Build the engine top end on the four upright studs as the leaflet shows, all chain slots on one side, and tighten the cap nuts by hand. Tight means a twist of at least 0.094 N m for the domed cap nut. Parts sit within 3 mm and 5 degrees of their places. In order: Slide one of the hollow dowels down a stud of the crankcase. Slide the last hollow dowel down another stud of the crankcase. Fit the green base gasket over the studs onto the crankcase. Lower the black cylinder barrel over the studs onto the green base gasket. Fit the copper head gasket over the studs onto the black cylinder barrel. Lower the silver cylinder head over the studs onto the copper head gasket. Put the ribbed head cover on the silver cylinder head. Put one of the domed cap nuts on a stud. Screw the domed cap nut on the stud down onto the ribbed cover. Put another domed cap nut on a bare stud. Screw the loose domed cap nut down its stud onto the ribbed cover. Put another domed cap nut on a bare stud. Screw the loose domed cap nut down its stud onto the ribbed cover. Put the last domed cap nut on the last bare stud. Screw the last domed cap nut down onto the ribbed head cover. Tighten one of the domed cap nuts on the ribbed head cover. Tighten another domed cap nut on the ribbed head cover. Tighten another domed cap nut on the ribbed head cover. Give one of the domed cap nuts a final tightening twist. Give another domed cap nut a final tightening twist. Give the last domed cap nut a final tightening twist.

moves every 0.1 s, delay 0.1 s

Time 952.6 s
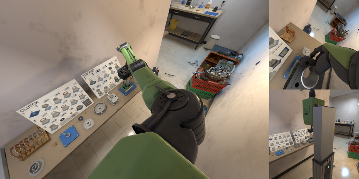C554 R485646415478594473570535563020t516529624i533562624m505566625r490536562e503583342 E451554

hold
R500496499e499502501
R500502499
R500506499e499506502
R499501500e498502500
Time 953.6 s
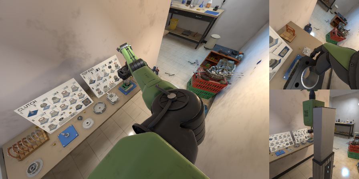C554 R485647415477594473570535562020t515529624i533562624m505566625r490536562e503582342 E451554

hold
hold
hold
hold
hold
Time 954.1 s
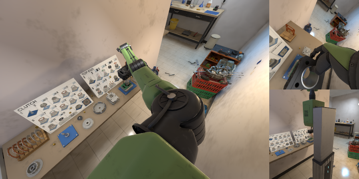C554 R485647415478594473570535562020t515529624i533562624m505566625r490536562e503582342 E451554

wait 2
R500492500
R500492501500500503500
Re500498501
Re500504500
Re501511500
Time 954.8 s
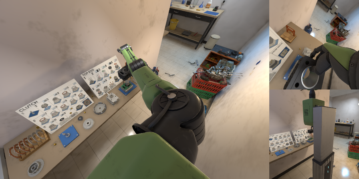C554 R485649416477594474569535563020t515529624i533562624m505566625r490536562e503582342 E451554

Re501510501
Re501509501
Re501509501
R501492498
hold
hold
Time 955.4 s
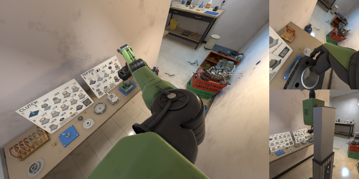C554 R485649416477594474570535563020t515529624i533562624m505566625r490536562e503582342 E451554

hold
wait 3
R500491498
R500491497498500502500e500500500
R500491497e500505500
R500493496e501511500
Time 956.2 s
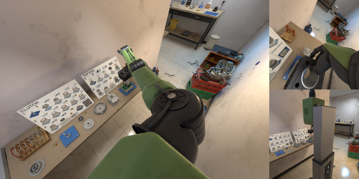C554 R485651416477594474569535563020t515529624i533562624m505566625r490536562e503582342 E451554

R500491496497500501500e502511499
Re502511499
hold
Re497489503
Re499500501
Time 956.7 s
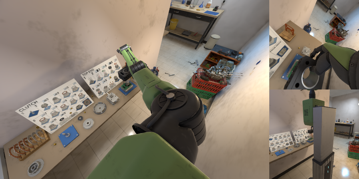C554 R485650415477594473570535562020t515529624i533562624m505566625r490536562e503582342 E451554

Re501511499
Re502511500
Re502510500
Re502510500
Re502510500
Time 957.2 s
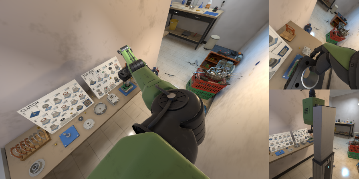C554 R485651415477593473570535562020t515529624i533562624m505566625r490536562e503583342 E451554

Re501510500
Re501510500
R500492498
hold
hold
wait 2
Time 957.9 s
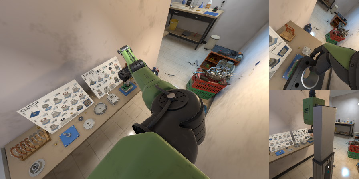C554 R485651415478593472570535562020t515529624i533562624m505566625r490536562e503583342 E451554

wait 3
R500491499
Re501507500
R500492500e502513500
Re502515500
Re502515500
Re502516500
Re502516500
Re502516500
Re502516500
Re502516500
Re502516500
Re502516500
Re502516500
Re502515500
Re502515500
Re502515500
Re502515500
Re502515500
Re502515500
Re502515500
R501493498
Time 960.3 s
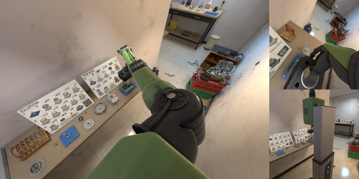C554 R485651415478593473570535562020t515529624i533562624m505566625r490536562e503583342 E451554

Re500500500
R500491497
R499485498
R498470502498500502500e502497502
R498455503e503495503
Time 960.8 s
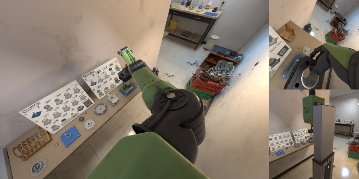C554 R485650415478594473570534563020t515529624i533562624m505566625r490536562e503584341 E451554

R499455501496501502500e501491504
R500463502e499482504
R499481500498500503500e498484501
Re498488500
Re497489500
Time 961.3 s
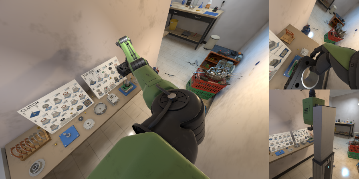C554 R485636415478593472571535562020t515529624i533562624m505566625r490536562e504581343 E451554

Re498489501
hold
hold
R500493499
R500498500e498494502
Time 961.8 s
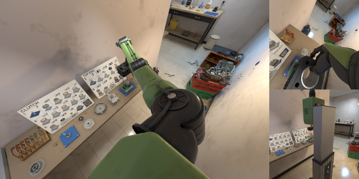C554 R485637415478593471570535562020t515529624i533562624m505566625r490536562e504581343 E451554

R499506499e499509502
R500516499e499520502
R499516501e498516503
R499516501e498515503
R499515500e498515503
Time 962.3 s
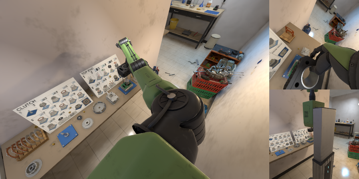C554 R485638415479594472571535562020t515529624i533562624m505566625r490536562e504582342 E451554

R499510499e499514503
R500502499
Re498499502
Re499501502
Re500510501
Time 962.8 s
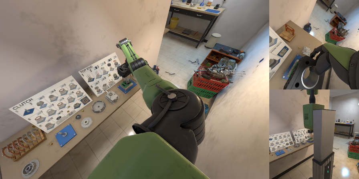C554 R485639415478593471570536561020t516529624i533563624m505566625r490536562e504581343 E451554

Re500510501
hold
hold
hold
hold
R499491500500500503500
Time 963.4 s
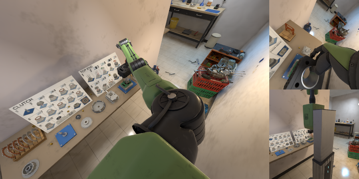C554 R485639415478593471570535561020t515529624i533562624m505566625r490536562e504581343 E451554

Re500500500
Re500504500
Re501510501
Re501509501
Re501509501
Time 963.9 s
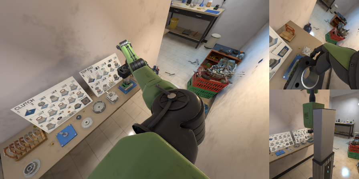C554 R485642416478593472570535562020t515529624i533562624m505566625r490536562e504582342 E451554

hold
Re500499500
R500493498
R500498498e500506500
R500501499e500509499
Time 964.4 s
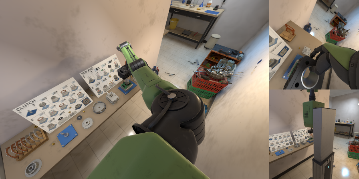C554 R485644416478594473570535562020t515529624i533562624m505566625r490536562e504582342 E451554

R500501500
Re498493501
Re499497501
Re501506500
R500493500499501502500e501506500
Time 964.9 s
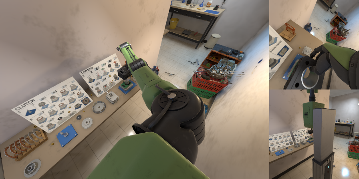C554 R485645416477593472570535562020t515529624i533562624m505566625r490536562e503582343 E451554

Re501505500
R500493499
hold
R500493499
R500499499e500504501
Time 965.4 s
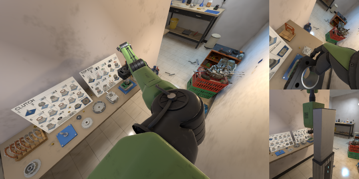C554 R485645415477593473571535562020t515529624i533562624m505566625r490536562e503582342 E451554

R500507499e499514500
R500515500e499517502
R499518501e498515503
R499519500e498516502
R500517500e498516502
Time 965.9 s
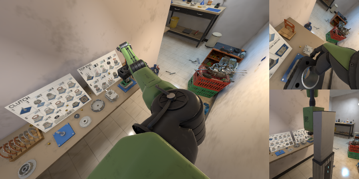C554 R485645415478594473571534562020t515529624i533562624m505566625r490536562e504583342 E451554

R500510501e498511502
R500502501
hold
hold
R500492499
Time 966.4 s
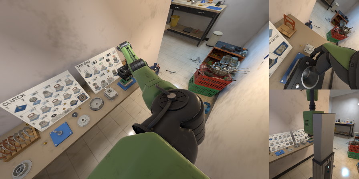C554 R485644415478594473571535562020t515529624i533562624m505566625r490536562e503582342 E451554

hold
hold
R500496500
R500500499
R500503499e500506501
R500502500
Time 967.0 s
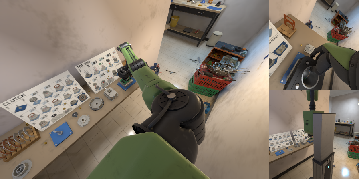C554 R485646415477594473571535562020t515529624i533562624m505566625r490536562e504584342 E451554

hold
hold
R500491499
hold
hold
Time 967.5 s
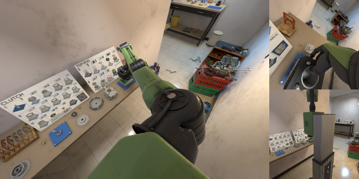C554 R485645415477594473571535562020t515529624i533562624m505566625r490536562e503582342 E451554

R499495500
R500501500e500506501
R500510499e500516501
R500517500498500503500e499519502
R499516501e498514503
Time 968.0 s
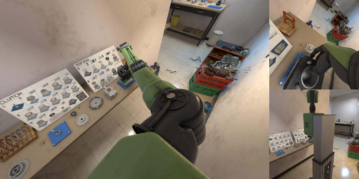C554 R485645415478594473571534562020t516529624i533562624m505566625r490536562e504585342 E451554

R499511501e497511502
R500502500
Re498494502
Re499498500
Re501507500
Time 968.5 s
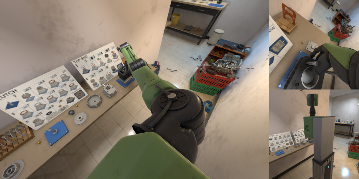C554 R485647416477593473570535562020t515529624i533562624m505566625r490536562e503582343 E451554

Re501507500
hold
hold
Rt507546474i488477490m500475487
R499497499501500500500t503524491i494488496m500487495
R499497499t499500500i499500500m499500500
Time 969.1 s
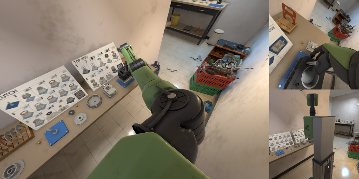C554 R485647415477594473571535562020t516529624i534562624m507566625r490536562e504584342 E451554

Rt499499500i499502500m498502500
Rt499498500i500502500m499503500
Rt500497500i501503500m500504500
Rt500491500i500508500m500508500r500501501
Rt500493500i495508500m501507500r500503503
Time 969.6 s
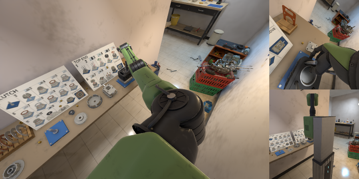C554 R484646416477594474570535562029t515525624i534566625m505570625r490536562e503582343 E451554

R500501499t500496500i493506501m501502500r500503503
Ri493502501r500503503
Ri495500500
R500498500t500501500
R500493502
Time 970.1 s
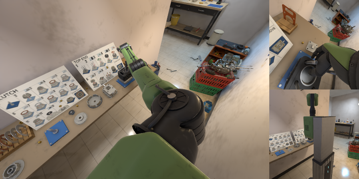C554 R484646416477594473570535562039t515520624i525573625m506574625r490540566e503582343 E451554

R500487503i499500500
R501483502
R501478501
R501474501
R501476500499500500500
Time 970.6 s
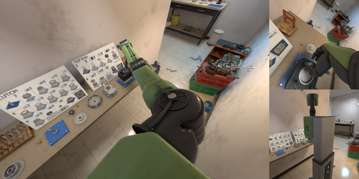C554 R485638417477594473570535562039t515520624i524573625m506574625r490540566e504581344 E451554

R501484500
R501492500
R501497500
hold
R500499499
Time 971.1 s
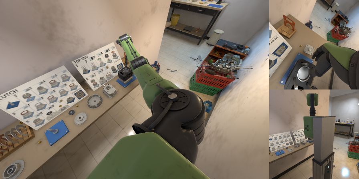C554 R485632417477593473571535562039t515520624i524573625m506574625r490540566e504579345 E451554

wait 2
R500500500
hold
R502499501501501500500t500504500i500496500m501495500
R511496505504504499500i500490500
R520494509506507498500t500504500i500496500m500495500
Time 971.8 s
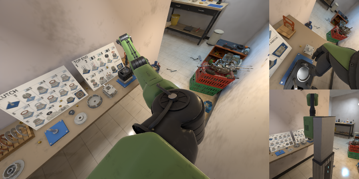C554 R487631418477594475572533561032t515523624i524569625m507570625r490540566e506580345 E451554

R528500513508510498500t500504500i500495500m500495500
R532509514509511498500m500495500
R533512514510511498500t500504500i500497500
R534511514511511498500t500501500i500499500m500499500
R535511514511511498500t501511498i499495499m499494498r500501499
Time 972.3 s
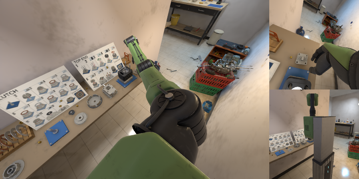C554 R504634426478597496584521550022t515528624i524564625m507564625r490540566e516585344 E451554

R535510513511510498500t500502500i500499500m500499500r500501500
R535509512512509498500t500509498i500496499m500496499r500500499
R536507512513509498500t499497501i501502501m500503501r500500501
R537505512513509498500
R537503511513508499500
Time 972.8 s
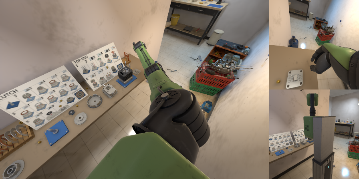C554 R523639434482596521592509538016t515532624i524563625m506563625r490540566e527590342 E451554

R537501511514507499500i500501500
R537499510515507499500t500499500
R537497510515506499500
R537495510516505500500
R536492510517504500500
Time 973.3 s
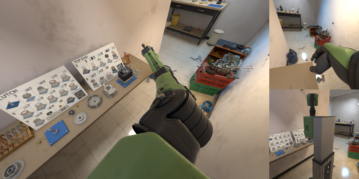C554 R543638441487587548596498528019t515530624i524564625m506564625r490540566e541592338 E451554

R535489509518503501500
R534485509519501502500
R532482509519499503500
R528478508519496504500
R522475507519493506500
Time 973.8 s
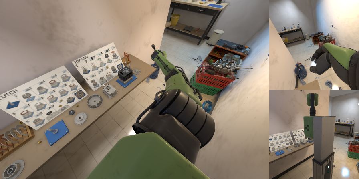C554 R560629448484565575596494526019t515530624i524564626m506564625r490540566e558590333 E451554

R514475504517490508500
R505476502514488510500
R495480499510486512500
R489484498506485512500
R491492498502491507500
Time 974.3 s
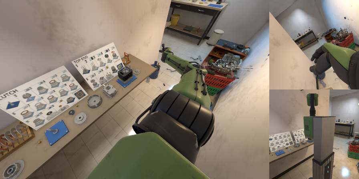C554 R560616449456541580588503547019t515530624i524564626m506564625r490540566e573577330 E451554

hold
R500500500500500500500
hold
hold
hold
hold
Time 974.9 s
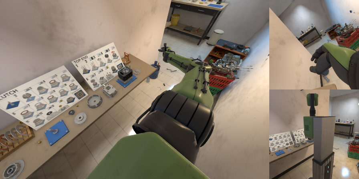C554 R559616449453540579587504549019t515530624i524564626m506564625r490540566e574576330 E451554

R500501500
R501502500
R501502500
hold
hold
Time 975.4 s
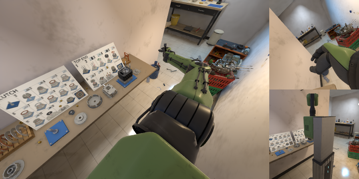C554 R560616449453540579587504549019t515530624i524564626m506564625r490540566e573577330 E451554

hold
B500500497
B500500489
B500500478
R502500500 B500500465
B500500454
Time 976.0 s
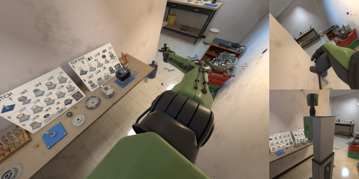C554 R560616449454540579587504549019t515530624i524564626m506564625r490540566e573577329 E451554

R502499499 B500500444
R501499499 B500500437
R501499499 B500500430
B500500425
B500500422
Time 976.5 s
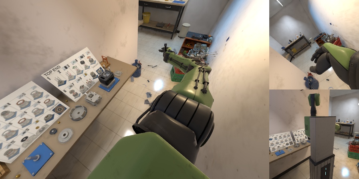C554 R561616449453540579587504549019t515530624i524564626m506564625r490540566e574576329 E451554

B500500421
B500500421
R500499499 B500500423
B500500427
B500500434
